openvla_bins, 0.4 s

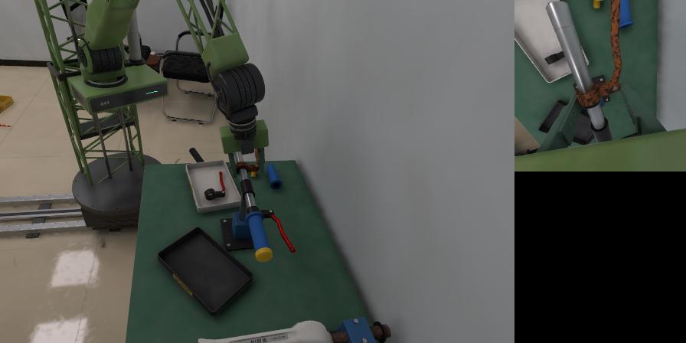R -24 -1 835, 7 75 66, 98 -18 11, 63. Camera 694, 12 -77 -63

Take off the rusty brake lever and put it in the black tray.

126 123 134 128 128 128 130
